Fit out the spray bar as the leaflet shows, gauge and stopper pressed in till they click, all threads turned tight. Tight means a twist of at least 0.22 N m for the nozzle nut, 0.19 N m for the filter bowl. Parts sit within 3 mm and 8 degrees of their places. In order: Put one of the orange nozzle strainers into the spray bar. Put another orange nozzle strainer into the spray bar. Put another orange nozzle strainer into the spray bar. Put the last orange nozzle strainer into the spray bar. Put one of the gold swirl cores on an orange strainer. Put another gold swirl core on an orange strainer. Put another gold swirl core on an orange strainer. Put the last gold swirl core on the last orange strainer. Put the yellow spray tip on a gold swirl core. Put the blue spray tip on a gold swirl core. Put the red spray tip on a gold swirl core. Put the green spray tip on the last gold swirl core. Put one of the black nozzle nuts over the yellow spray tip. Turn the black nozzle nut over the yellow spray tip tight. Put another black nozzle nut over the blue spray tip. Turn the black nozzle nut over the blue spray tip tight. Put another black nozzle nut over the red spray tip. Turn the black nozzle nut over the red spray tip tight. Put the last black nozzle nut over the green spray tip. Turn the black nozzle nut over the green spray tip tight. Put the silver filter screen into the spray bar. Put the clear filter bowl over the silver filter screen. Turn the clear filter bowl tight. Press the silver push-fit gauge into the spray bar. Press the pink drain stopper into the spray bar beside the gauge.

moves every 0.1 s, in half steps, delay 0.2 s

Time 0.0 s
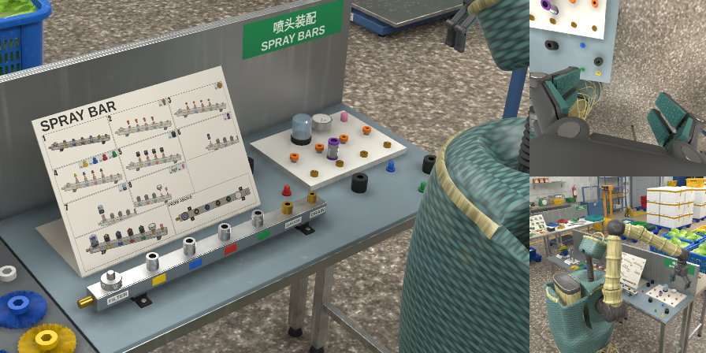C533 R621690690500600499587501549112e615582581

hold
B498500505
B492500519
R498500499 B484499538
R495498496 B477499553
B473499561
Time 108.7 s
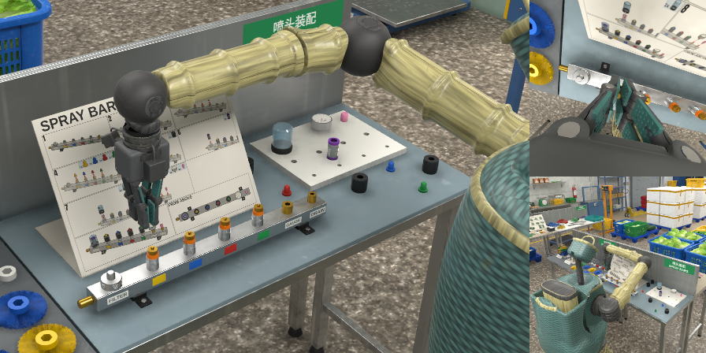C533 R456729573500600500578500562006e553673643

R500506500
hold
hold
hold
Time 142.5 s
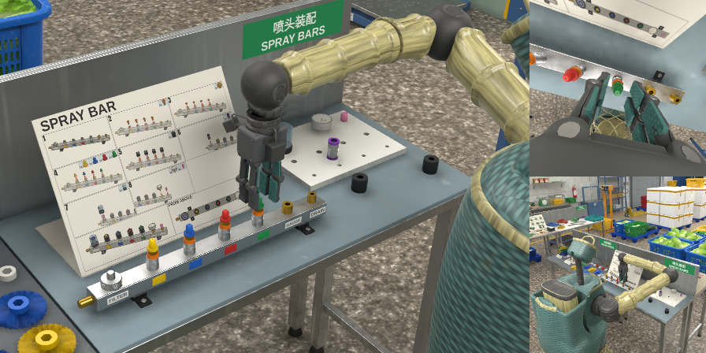C533 R507734605500600500578500562036e601680680

R537468554e562494523
R550488573499500501500e583510530
R555508583e596520534
R553520585499500501500e594528530
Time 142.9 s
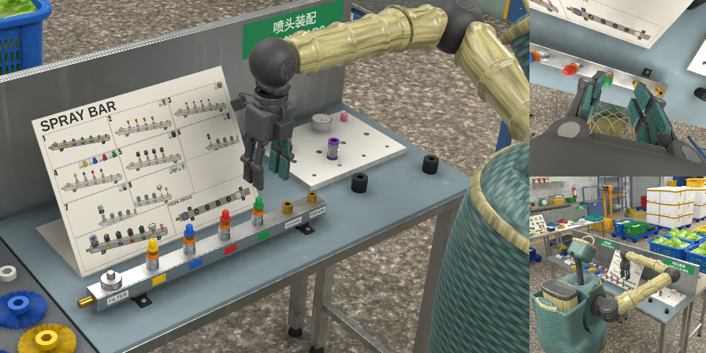C533 R512725611500600500578500562052e608677682

R549528586e594528527
R538534590499500501500e579532519
R518536594e566532516
R494538594e539532510
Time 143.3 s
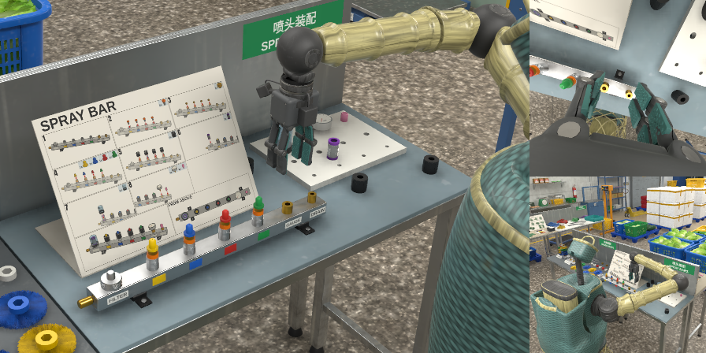C533 R523729630498600498578502562052e628682689

R470540588500500503500e512528505
R450538581e486522501
R435534570e464516498
R426530560e449514495
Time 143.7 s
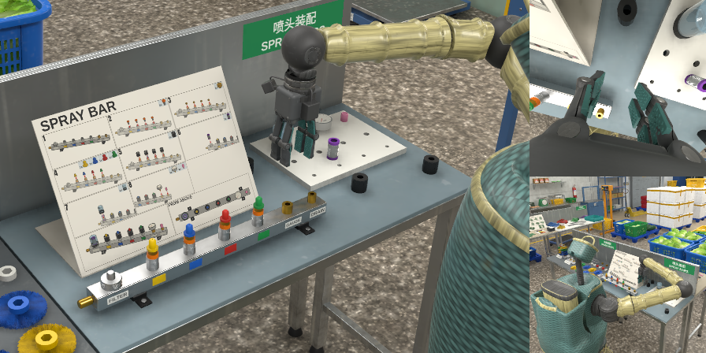C533 R523737650497600497578504562052e638689691

R422526551500500503500e443512492
R433522539e453514493
R451516528e463510494
R468508515
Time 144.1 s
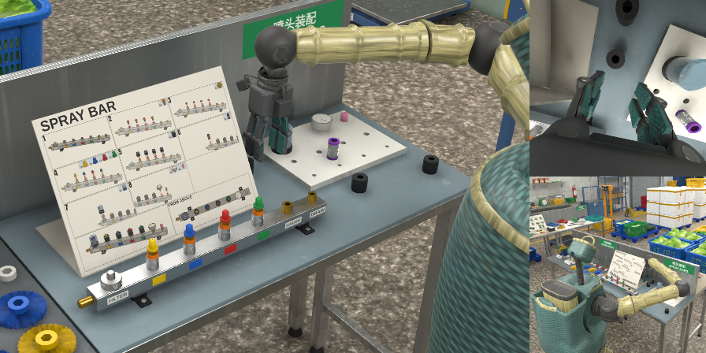C533 R509744664496600496578505562052e628693690

R482502505
hold
R497498500
hold
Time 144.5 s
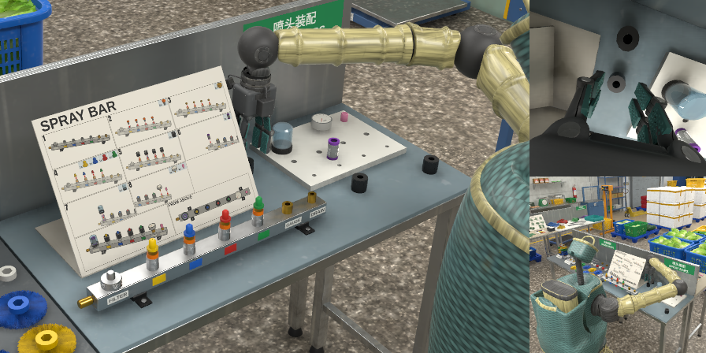C533 R502747668496600496578506562052e623694689

R499500499
hold
hold
R499508499
R497520497
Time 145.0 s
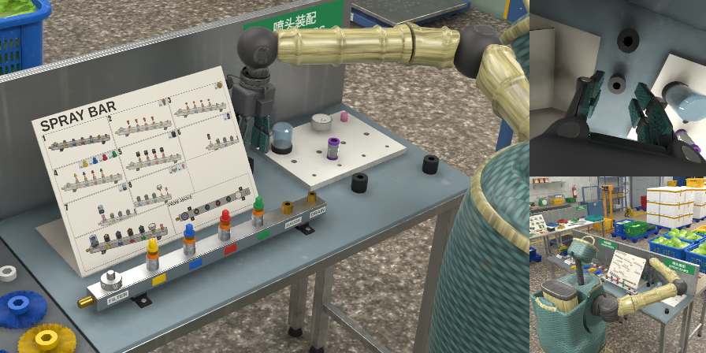C533 R501747668495600497578506562052e622694689

R497534497
R497540497e499524501
R499538499
R499530499
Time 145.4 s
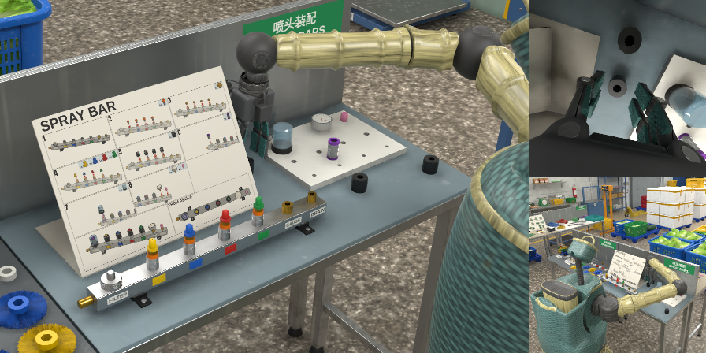C533 R501751668495600497578506562052e622695689

R500518497
R500508497500500500472
hold
hold
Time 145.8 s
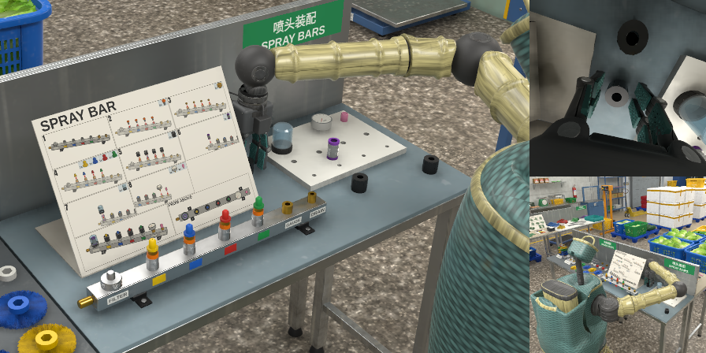C533 R501757668495600497578506562052e622699689

hold
hold
R499496499
R501488499500498500500
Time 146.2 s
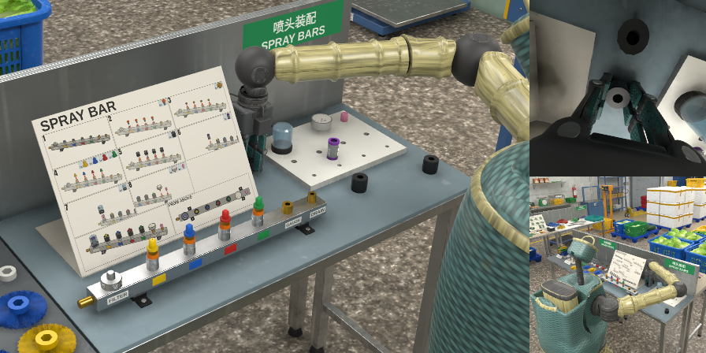C533 R501758668495600497578506562030e622699689

R512476492500486500490
R529466483501472501500e527492505
R553462467501458501500e546490509
R572460455503448500500e556488509
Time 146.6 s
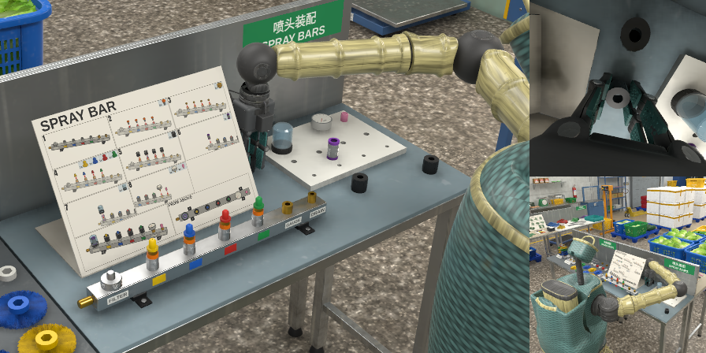C533 R502754667495600496573506568030e622697689

R576458442503432500500e553482507
R566460428504418498500e539486505
R539460414504410498500e506484500
R506456406504410498500e470480495
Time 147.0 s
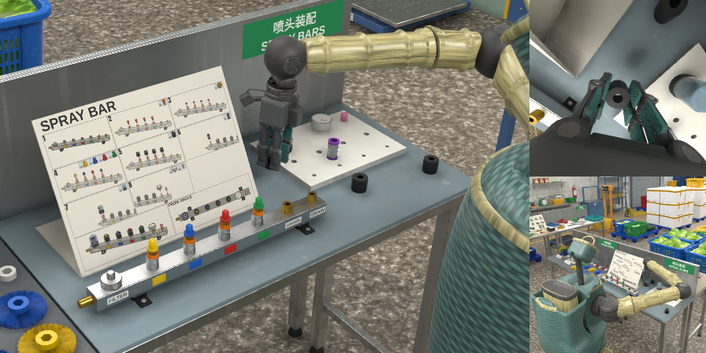C533 R517746656495600497537505593030e633695691

R476458404504418498500e434478487
R457460403503426500500e417480482
R445462408503432500500e408480477
R438464413503436500500e405478472
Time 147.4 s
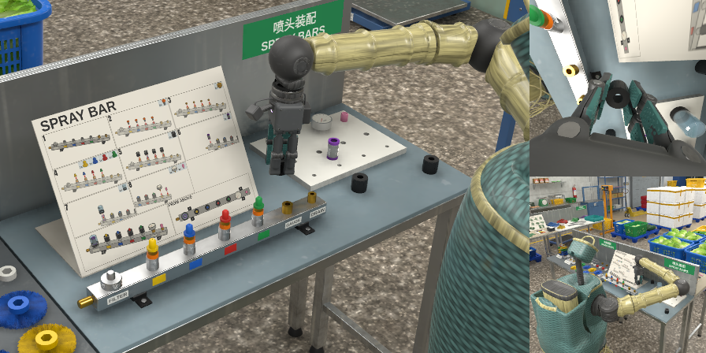C533 R517737637497600498475501597030e628691690

R435468416503436500500e402484466
R435466416501436501500e404486463
R437468415500434500500e405486459
R435468416503434500500e405486453
